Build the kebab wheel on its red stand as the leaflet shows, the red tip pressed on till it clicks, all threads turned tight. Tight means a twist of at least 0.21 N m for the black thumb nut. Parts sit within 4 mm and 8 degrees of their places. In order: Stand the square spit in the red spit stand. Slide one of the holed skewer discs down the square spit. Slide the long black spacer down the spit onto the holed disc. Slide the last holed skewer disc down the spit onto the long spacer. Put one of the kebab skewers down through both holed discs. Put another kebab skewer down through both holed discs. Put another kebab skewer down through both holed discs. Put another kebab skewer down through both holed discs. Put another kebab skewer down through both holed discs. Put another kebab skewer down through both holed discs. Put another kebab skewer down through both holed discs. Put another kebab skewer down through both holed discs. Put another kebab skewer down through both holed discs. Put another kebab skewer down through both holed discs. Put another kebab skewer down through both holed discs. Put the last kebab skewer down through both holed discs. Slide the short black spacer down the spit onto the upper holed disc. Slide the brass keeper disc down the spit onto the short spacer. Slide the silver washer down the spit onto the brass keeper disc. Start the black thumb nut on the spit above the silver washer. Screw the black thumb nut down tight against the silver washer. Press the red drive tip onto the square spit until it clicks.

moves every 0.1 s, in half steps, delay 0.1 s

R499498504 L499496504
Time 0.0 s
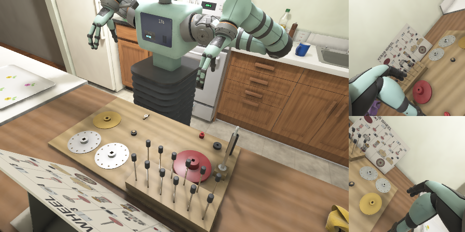C538 R442560426500600500445500416081t513490603i518589604m503590605e393506489 L531565385500600500555500584081t513510603i518411604m503411605e604552432

R499490504e508486503 L499490504e503486502
R499474504e515458514 L499474504e506462509
R501458506e520438517 L501458506e508442513
R501450506e520432517 L502450507e506434512
R499452504e518436513 L501452506e504436511
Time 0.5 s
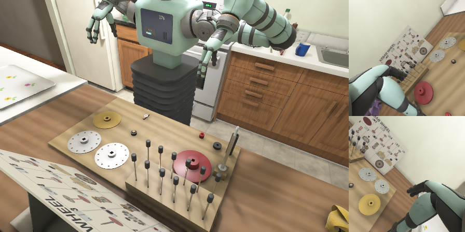C538 R442554426500600500445500416081t513490603i518589604m503590605e396498492 L531558385500600500555500584081t513510603i518411604m503411605e605545434

R499464502e514446508 L499462502e504444508
R498480499e512462504 L496478499e502462504
Re508484503
hold
hold
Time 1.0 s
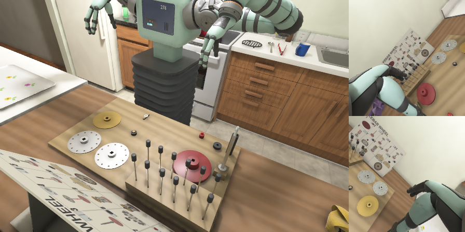C538 R442548426500600500445500416081t513490603i518589604m503590605e399486494 L531553385500600500555500584081t513510603i518411604m503411605e606532435

L500494503
hold
B500502500
B499510502
B498523504
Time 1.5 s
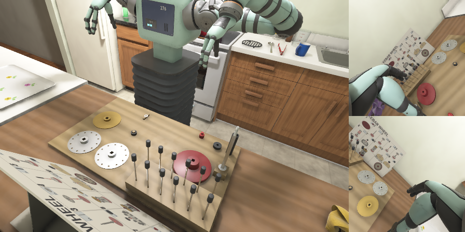C538 R442548426500600500445500416081t513490603i518589604m503590605e400486494 L531552385500600500555500584081t513510603i518411604m503411605e606533435

B498535506
B497545508
B496553509
R508496499 B496558510
B496560510
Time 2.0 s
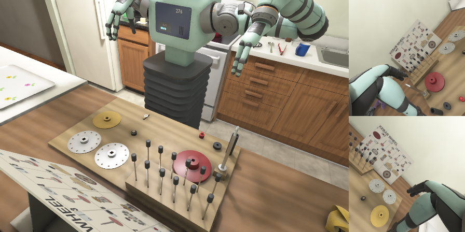C538 R465548413500600500448500415081t513490603i518589604m503590605e418486482 L555552375500600500552500585081t513510603i518411604m503411605e626534429

L495494506 B496559510
B496555510
B496549509
B497541507
B498530505
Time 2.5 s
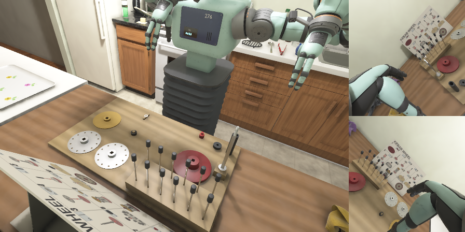C538 R496548398500600500451500413081t513490603i518589604m503590605e446486465 L587553362500600500549500587081t513510603i518411604m503411605e656533418

B499518503
hold
hold
hold
hold
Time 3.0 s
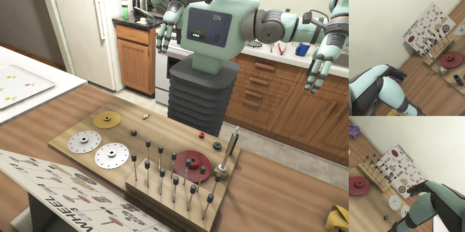C538 R501548395500600500452500413081t513490603i518589604m503590605e453486461 L592552361500600500549500587081t513510603i518411604m503411605e664532415

hold
hold
hold
hold
hold
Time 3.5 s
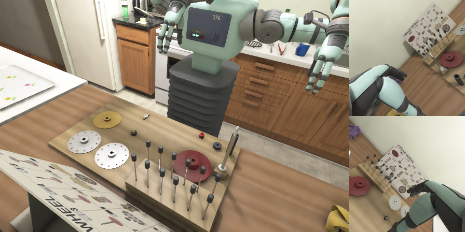C538 R502548395500600500452500412081t513490603i518589604m503590605e455486460 L594553360500600500548500587081t513510603i518411604m503411605e664533416

hold
L488510496504500508500t500497501i500503501m500504500
L481528486510500517500t500491501i500509501m500509500
L474542478512500524500t500488501i500511501m500512500
L466550475514500531500t500488500i500512500m500512500
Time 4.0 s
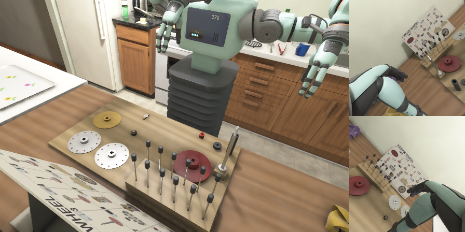C538 R501548395500600500452500413081t513490603i518589604m503590605e454486460 L589557358492600505549499587075t513504605i518418606m503417605e664534415

L462554474516500532500t500489500i500510500m500512500
L459554474516500532500t500489500i500511500m500512500
L458554473516500532500t500487500i500511500m500512500
Re500500500 L460556473515500534500t500488500i500511500m500511500e485554474
L460556473515500534500t500495499i500503499m500502499e482586474
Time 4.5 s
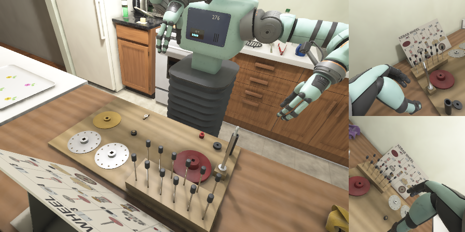C538 R501548395500600500452500413081t513490603i518589604m503590605e454486460 L577574350461589522549499587035t513485605i518437606m504437605e661540409

L460556473516500532500t501483496i500511497m500506498
L460558473516500532500t500498500i500503500m500502500
L458560473516500532500t501492499i500506500m500504500
L456556475516498532500t502481493i499514496m500508498
L458556476516498532500t500504501i500498501m500500501
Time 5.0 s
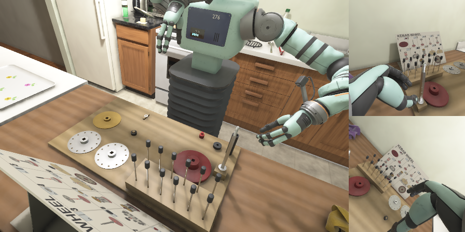C538 R502548395500600500452500412081t513490603i518589604m503590605e454485460 L567588343439571535549500587019t513475603i518444605m504442605e654561404

L459558474516500532500t499510502
L460556477514500531500
L459546492510498523500m500498500
L459534504506498512500i500499500
L470520510
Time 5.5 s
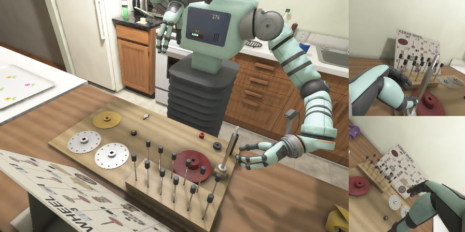C538 R501548395500600500452500413081t513490603i518589604m503590605e454485460 L555603338424548543549500587026t513480604i518441606m503441605e638582402

L483508510
L492500507500500500500
hold
hold
hold
hold
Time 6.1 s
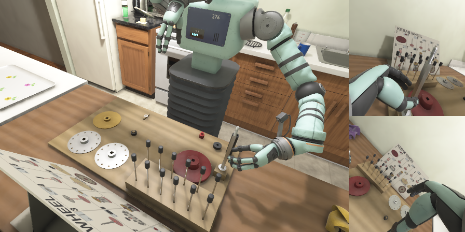C538 R501548395500600500452500413081t513490603i518589604m503590605e454485460 L551605339423547544549500587027t513481604i518441606m503441605e635585403

L499496504
L500494507
hold
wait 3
Ri499500500m500489500
Ri497500500m500467492
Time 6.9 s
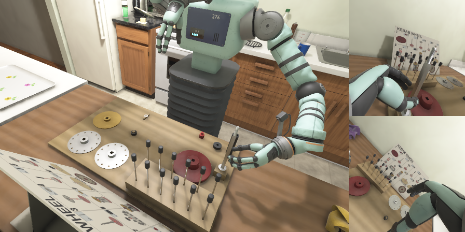C538 R501548395500600500452500413081t513490603i518589604m503590605e454485460 L551605340423547543549500587027t513481604i518441606m503441605e636585403

Ri496500500m501453473
Ri496500500m502461461
Rm502480467
hold
Rm500499493
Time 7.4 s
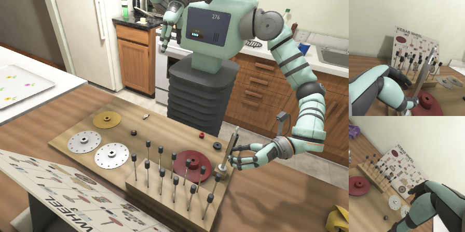C538 R501548395500600500452500413061t513490603i513588604m505538569e454485460 L551605340423547543549500587027t513481604i518441606m503441605e636585403

hold
R494504498498500499500t500504501i500495501m500500499 L498498503t500496500i500506499m500504500
R478522486498502496500t500510501i500490501 L491506506t500495500m500505500
R460542473496502492500t500512501i500488500 L484512508i500506500m500505500
R446558459493502490500t500513500 L484510508t500496500i500504500m500505500
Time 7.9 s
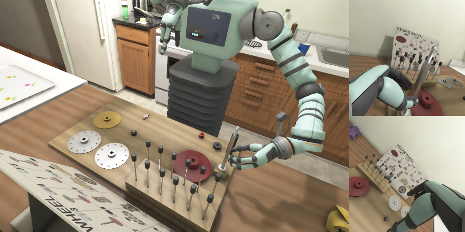C538 R500550393501600500451500413053t513494604i513582606m505537562e453487459 L551606340423547543549500587021t513478604i518445605m504444605e635586403

R436568452491502488500t500512500i500492499 L488504506t500497500i500504500m500505500
R435570451490502487500t500505500 L494500505t500497500i500505500m500505500
R437570450491504486500t500505500i500494500 Lt500496500i500504500m500505500
R439570451492504487500t500502500i500497500 Lt500496500i500505500m500505500
R437572450491504488500t500506500i500494500m500500498 Lt499500500i500505500m500505500
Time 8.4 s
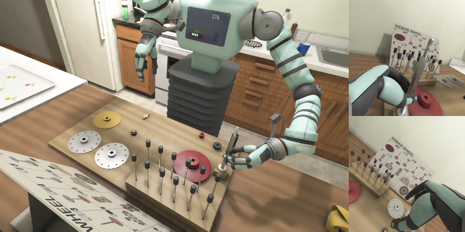C538 R484569380513599493449500414032t513508605i513569605m505537562e442504457 L548608341423547543549500587009t513473604i518452605m504451605e634587403

R435572451490504487500t500501500i500499500m499500500 Lt500498499i500501499m500501499
R436572452490504487500t500502500i500498500m500500501 Lt501493498i500503498m500501499
R436572452490502487500t499500500i500502500m500500501 Lt501488497i500504498m500501499
R442570454491502488500t499500500 L500484503m500502499
R452568461492504491500t500499500 L500454503i499506498m500503498
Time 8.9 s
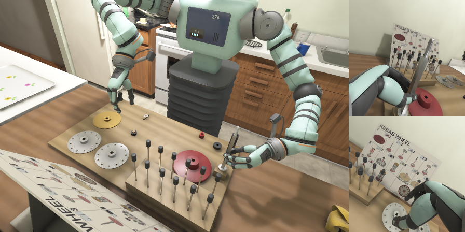C538 R467589366524596485447501415027t513512605i513566605m505537563e435523455 L548608341423547543549500587006t513472604i518453605m503453605e634587403

R462568471493504492500t501500500 L488432506500498500500m500504498
R470564480495502494500 L458434516500494500500
R476560485495500496500 L429450521500492500500
R483554490495500496500 L409466524499492502500
R488550493 L412484524499492502500
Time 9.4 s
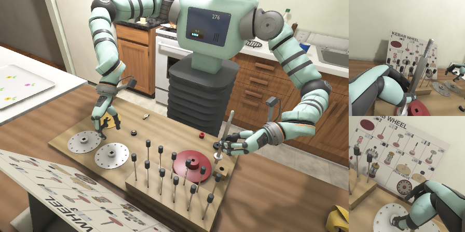C538 R457608358530593481445501416028t513511605i513567605m505537562e436540453 L540595343422547541546500589006t512471604i517453605m503453605e636581399

R492544497 L434506521499492502500
R498538499497502500500 L462518514
R499534502 L487514508500498500500
R500530503 L498506503
R500522503500500500500 L500502503
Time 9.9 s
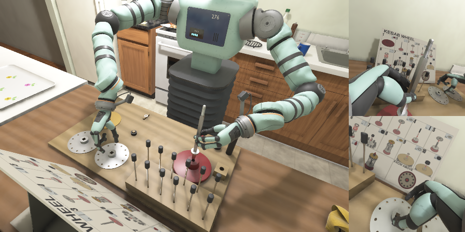C538 R455621356531593479445500417028t513511605i513567605m505537562e439549451 L525596347419547536541500591006t512471604i517453605m503453605e630583396

R500514503
hold
hold
hold
hold
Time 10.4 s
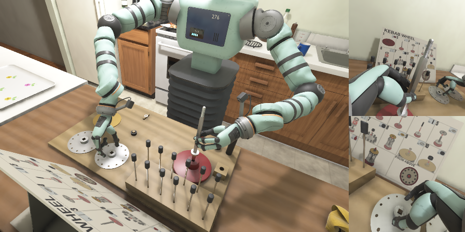C538 R455624356531593479445500417028t513511605i513567605m505537562e440552451 L525597347419547536541500591006t512471604i517453605m503453605e629583396

hold
R499494504
R500494507
R501494506
hold
hold
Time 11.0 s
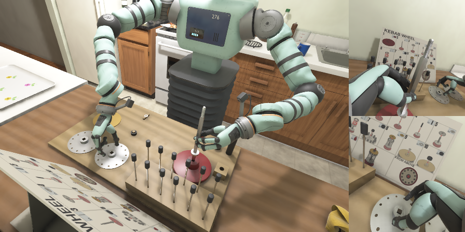C538 R455624356531593479444500417028t513511605i513567605m505537562e440552451 L525597347419547536541500591006t512471604i517453605m503453605e629583396

hold
L500500503499498502500
L500504503
L499508502498498499500
L498510503
hold
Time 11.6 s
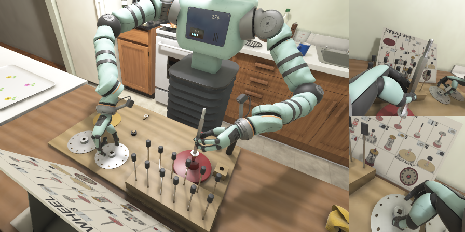C538 R455624356531593479445500417028t513511605i513567605m505537562e440552451 L525599347419547535540501592006t512471604i517453605m503453605e629584397

L500498503
hold
L500496503
L500500503
L500518503499500502500
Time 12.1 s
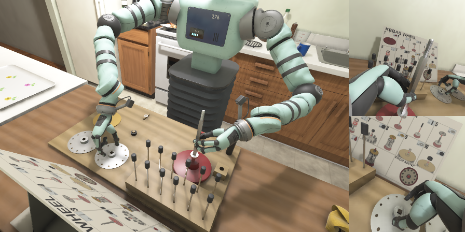C538 R455624356531593479445500417028t513511605i513567605m505537562e440552451 L525600347419547535540501592006t512471604i517453605m503453605e629585397

L500532503
L499524504
hold
hold
hold
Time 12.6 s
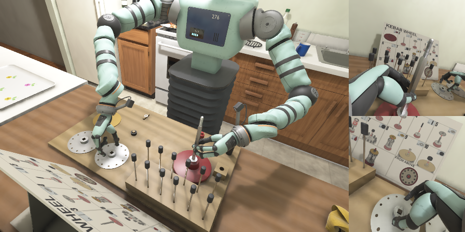C538 R455624356531593479445500417028t513511605i513567605m505537562e440552451 L525606347419547534540502592006t512471604i517453605m503453605e628587399

R502510504t500505500i500495500 L499498502t501495499i500503499m500502500
R502524504 Lt501500500i500501500m500501500
R500522503t500505500i500495500 Lt500501500i500499500m500499500
R499516504t500505500i500496500 Lt500501500i500498500m500498500
Ri500496500 Lt500502500i500497500m500497500
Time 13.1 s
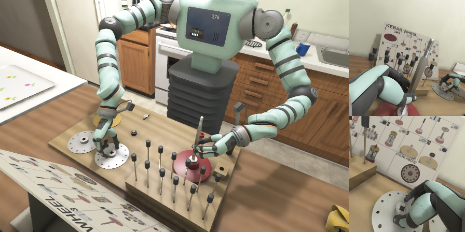C538 R455628356531593479445500417022t513516605i513563605m505537562e441555450 L525606347419547534540502592008t513473605i517452606m503452606e628587399

R500500503t500504500i500496500 L500496503t500502500i500497500m500497500
Rt500505500i500496500 L510492500t500508500i500491500m500491500
Rt499505500i499496500 L522486497t500508500i500490500m500490500
Rt499505500i500501500 L538480499495508494500
Rt499503499i500498499 L548476506491516488500
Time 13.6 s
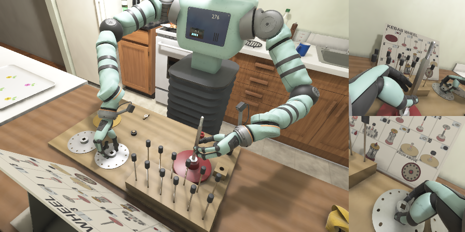C538 R455629356531593479445500417015t514521605i513558605m505537562e442555450 L527605346419547534540502592023t513479605i517444606m503444606e629586399

Rt500507498i501493498m500500499 L545480517486520485500
R500494503t500511497i501488497m500500497 L538486523485524484500
R499470504t501512497i502487497 L535488526483526482500
R500442503t500508498i501492498m500500497 L534488528484526481500
R506416502t501505499i501496499m500500497 L533488530484526481500
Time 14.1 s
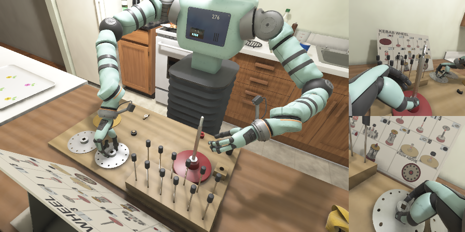C538 R455627356531593479445500417012t513522604i513557605m505537560e441554451 L540601350433562542557506582030t513482605i517440606m503440606e638579399

R513396502i501495499 L536488529484526481500
R529392502500498500500t501507499i501493499m500500497 L536490529483526482500
R543398500t501508498i501492498 L534490528483526482500
R558408496500498500500t501509498i501491498m500500498 L534490528484524481500
R569416495500496500500t501511497i501490497m500500498 L534490528484524481500
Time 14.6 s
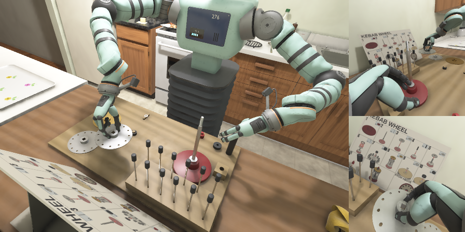C538 R461602356531593479445499416013t513522605i513557605m505537556e437537451 L550600357456579544576506565030t513482605i517440606m503440606e644571399

R579424495501496498500t501512497i501489497m500500498 L534490531484526481500
R584430495501496498500m500501498 L533492530486524482500
R589438495500496500500 L524508521490518487500
R593446493500494500500 L514522515493512492500
R596454492500494500500 L506522509496506495500
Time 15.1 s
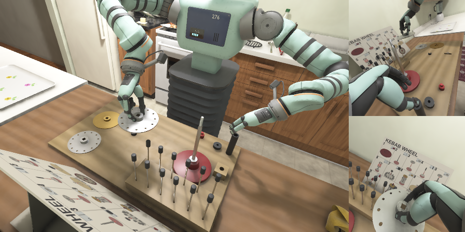C538 R483582353532593480448500415013t513522604i513557605m505538553e446524445 L560600363478590539588501547030t513482605i517440606m503440606e649563400

R594460491498496499500 L502516504
R576470495498496499500 L499508502
R554478498
R527486500
hold
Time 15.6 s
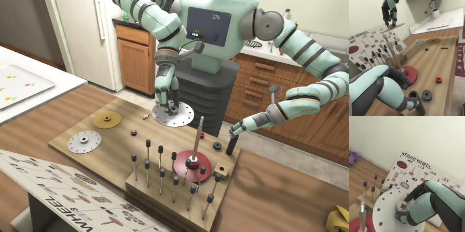C538 R506574350533593482451500413013t513522604i513557605m505538553e458519438 L561605364481591538590500544030t513482605i517440606m503440606e649565400

hold
hold
R499498504
hold
Lt500501500i500498500
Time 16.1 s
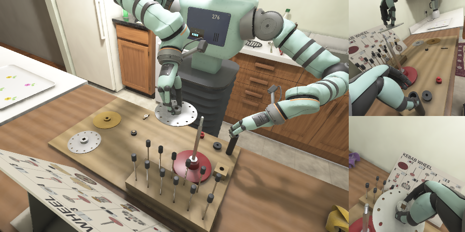C538 R507573350533593481451500413013t513522604i513557605m505538553e459519438 L561604364481591538590500544030t513482605i517440606m503440606e649565400

Lt500507501i499491501m501507496
Lt500517501i498481501m501519481
Lt500524499i496476499m502523465
Lt500522498i496481497m502515466
hold
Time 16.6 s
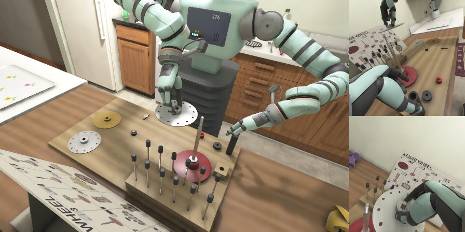C538 R507573350533593481451500413013t513522604i513557605m505538553e459519438 L561604364481591538590500545044t512497606i515421607m504459586e649565400

Lm500500490
hold
Lm500500497
R510496503 Lt500490501i500505501
R533496500500498500500 Lt500484501i500510501
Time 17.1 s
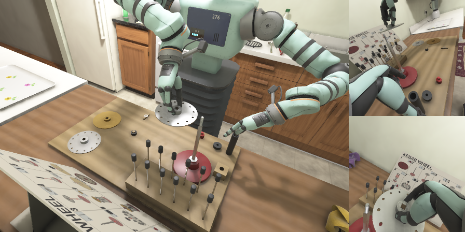C538 R507573350533593481451500413013t513522604i513557605m505538553e459519438 L561604364481591538590500545061t512510603i513411604m505463563e649565400

R552496497 Lt500485501i500512501
R567496498502498501500 Lt500488500i500513500
R564494498 Lt500494500i500512500
R548494499499498502500 Lt500494500i500510500
R527496500 Lt500495500i500505500
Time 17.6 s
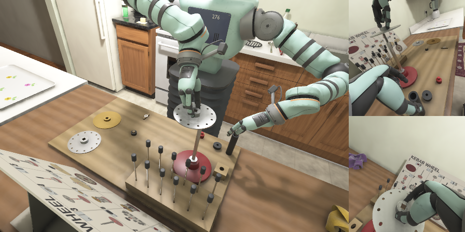C538 R521573348532593483453501412013t513522604i513557605m505538553e470519433 L561604364481591538590500545033t512492605i513429605m505464562e649565400

R509498502 Lt500497500i500503500
R500504503 Lt500497500
R499510504 Li500505500
R499510504 Lt500499500i500501500
hold
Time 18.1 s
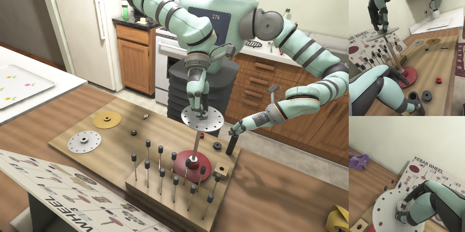C538 R524575348532593483453500412013t513522604i513557605m505538553e473520432 L561604364481591538590500544024t512487605i513437605m505464562e649565400

hold
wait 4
R498496503
hold
hold
R498518506e497522498
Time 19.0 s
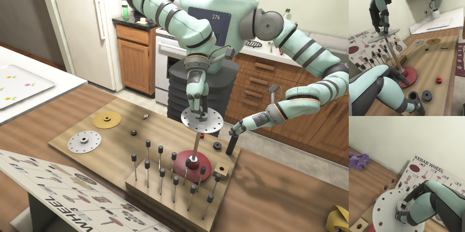C538 R524576348532593483453500412013t513522604i513557605m505538553e473520432 L561604364481591538590500545024t512486605i513436605m505464562e649565400

R498536506500502497500
R498536503
R499528502500500500500
R500524503
R501520506
